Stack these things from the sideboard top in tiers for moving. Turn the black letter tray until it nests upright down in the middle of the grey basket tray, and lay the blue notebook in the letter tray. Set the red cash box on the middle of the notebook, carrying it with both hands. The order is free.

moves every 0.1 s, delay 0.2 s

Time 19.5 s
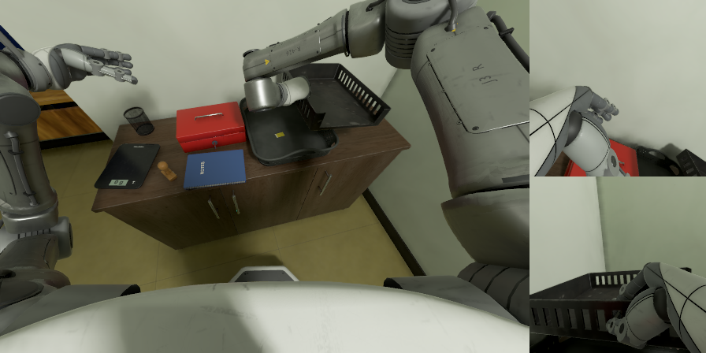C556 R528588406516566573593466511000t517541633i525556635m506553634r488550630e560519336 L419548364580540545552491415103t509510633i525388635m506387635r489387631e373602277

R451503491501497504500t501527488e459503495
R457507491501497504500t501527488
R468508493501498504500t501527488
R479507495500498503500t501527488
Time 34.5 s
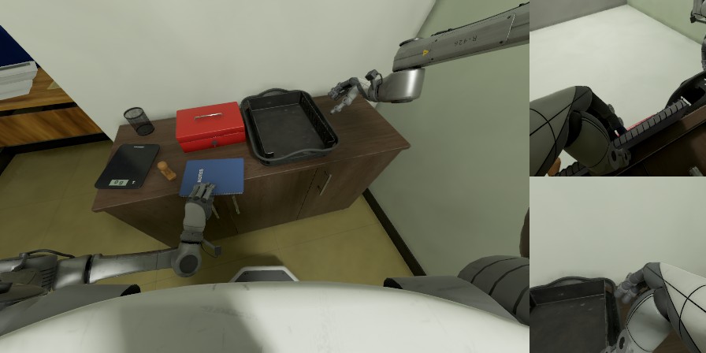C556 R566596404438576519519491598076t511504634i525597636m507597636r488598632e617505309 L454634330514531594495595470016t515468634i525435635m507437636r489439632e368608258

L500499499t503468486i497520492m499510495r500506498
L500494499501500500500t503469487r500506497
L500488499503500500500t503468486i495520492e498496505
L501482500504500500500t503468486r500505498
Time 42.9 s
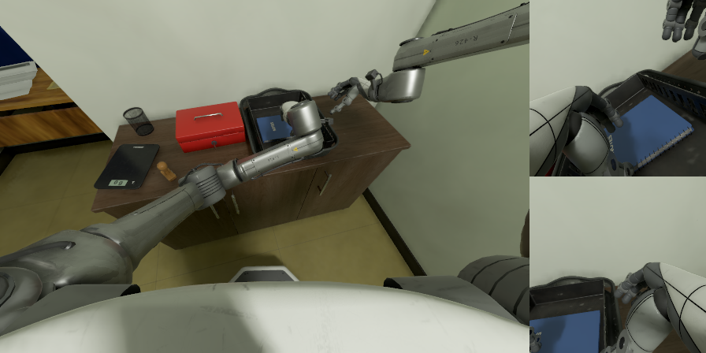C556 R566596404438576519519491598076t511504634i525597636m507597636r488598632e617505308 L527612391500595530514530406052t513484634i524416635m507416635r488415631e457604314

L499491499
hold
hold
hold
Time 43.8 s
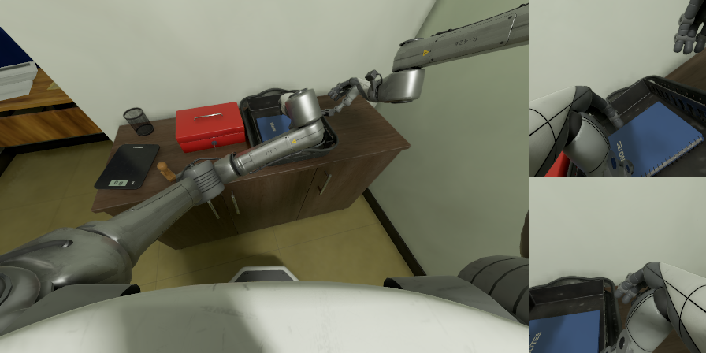C556 R566597404438576519519491598076t511504634i525597636m507597636r488598632e617506308 L524606392500596529514529405045t513481634i524419635m507419635r488418631e455602316

L446493507499499497500t500498500i500504500m500503500r500503500e452497503
L444492507499498497500t500498500m500502500e461503496
L444493507499498498500t500499500i500501500m500501500
L445493508499498498500t501491498i500505499m500503499
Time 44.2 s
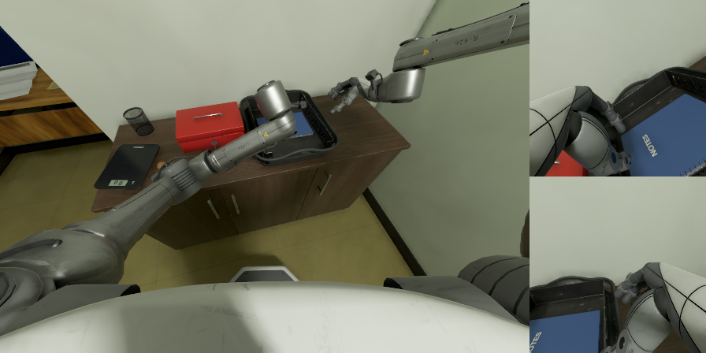C556 R566596404438576519519491598076t511504634i525597636m507597636r488598632e617505308 L504603395503596528517527405027t515471634i524428635m507428635r488427631e437602317

L445492508499499497500t500499500i501500500m500501500
L444493508499499497500t500498500i500502500m500501500
L444493508499498498500t499503502i500498501m500499501e464496492
L444493507499498498500t500502501m500499500e465493492
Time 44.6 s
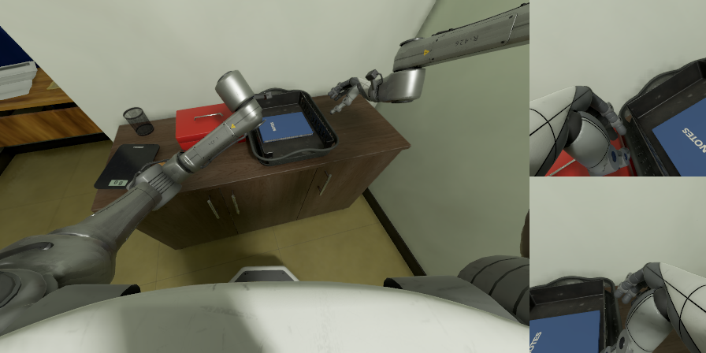C556 R566596404438576519519491598076t511504634i525597636m507597636r488598632e617505308 L481601398507596527520525405019t516466633i525432635m507431635r488428631e422604314

L445493507499498497500e467494491
L448494507499498497500
L455496506499499498500
L470503503
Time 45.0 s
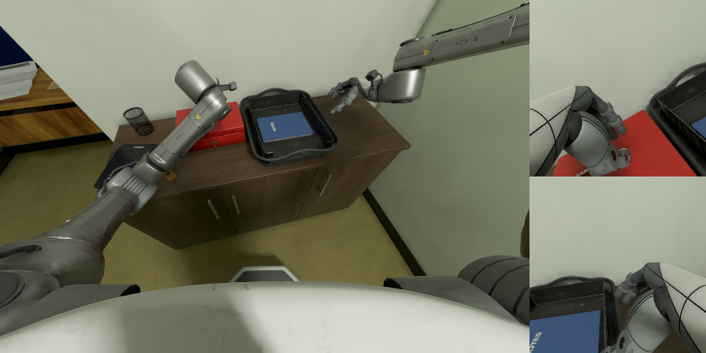C556 R566596404438576519519491598076t511504634i525597636m507597636r488598632e617505308 L457598402510596525523522405023t515469634i525430636m507430635r488428631e407602309

L485509501
L495507500500499500500
L499503499
L500500499
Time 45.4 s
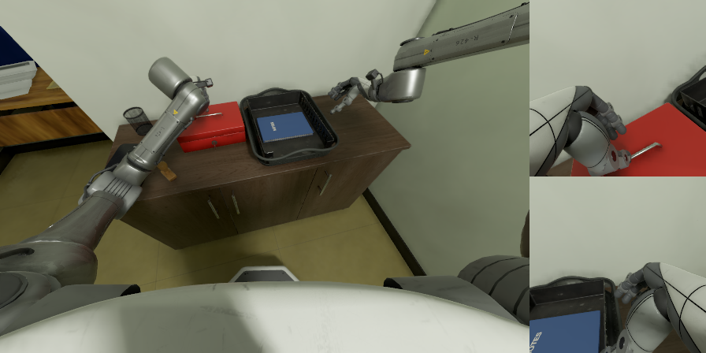C556 R566596404438576519519491598076t511504634i525597636m507597636r488598632e618505308 L444599404512596524524521405023t515469634i525430636m507429635r488428631e400602306

hold
R498499499 L500500499t500498500i500503500m500501500r500501500
R492499501501499498500 L500505499i500501500r500504500
R483499505503497496500 L500511499t501492499i500505499m500502500
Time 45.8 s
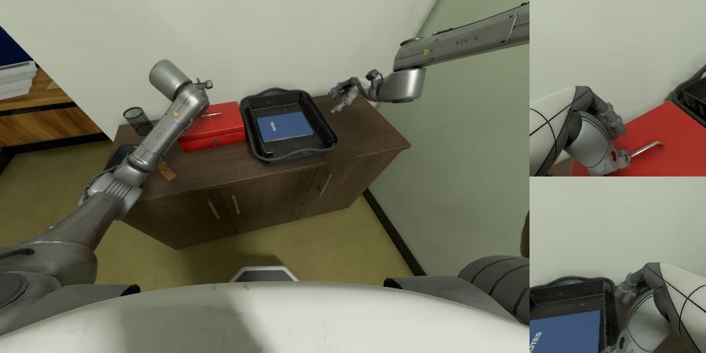C556 R566596404438576519519491598076t511504634i525597636m507597636r488598632e617505308 L444600404512596524525521405023t515469634i525430636m507429635r488428631e400602306

R470500509505496494500 L499516499t500499500i500502500m500501500r501500500
R460501512507495491500 L499517499t500499500i500501500r500501500
R452500514508493490500 L499515499t500493498i499504499m500502500
R449500516508493489500 L499513498t500499500i500502500m500501500r500501500
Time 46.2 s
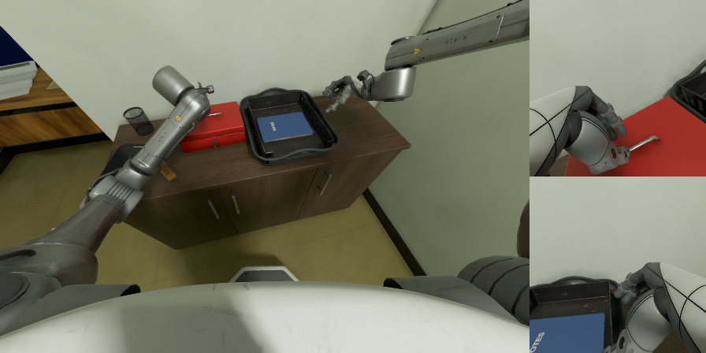C556 R559596406442579520515487598076t511504634i525597636m507597636r488598632e615507311 L444604404511596524525521405016t516464634i525434635m507431635r488432631e400604304

R447500516509493489500e470515525 L499507499t500498500i500504500m500504500r500503500
R447501516509493489500e469517524 L498502499t500499501i501503500m500504500r500504500
R449501516509492489500e463514524 L495499498i500505500m500505500r500504500
R448501516509492489500e456508522 L490500496t500498501i500501500m500505500r500504500
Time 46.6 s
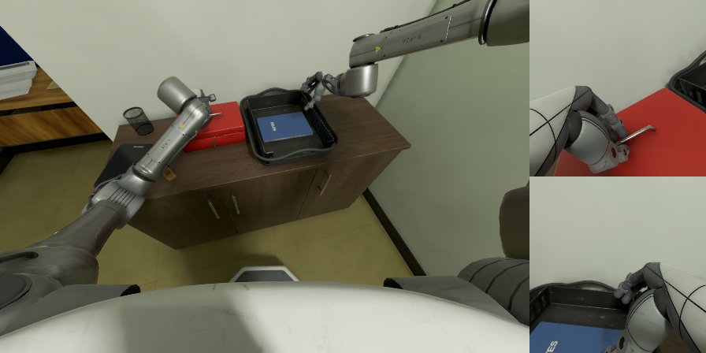C556 R539597414452585524502474597076t511504634i525597636m507597636r488598632e604511321 L444610404512596524525521405011t516462634i525436635m507433635r489433631e401607302

R447501516510493489500 L483500495t500497500m500505500r500504500
R447500516510493489500 L479499494t501497500i500500499m499500500r500504500
R448501515509493489500 L482499495t500500499i500502500m500501500r501500500
R449501515509493488500 L487499496t500495498i499504499m500502499r500501500
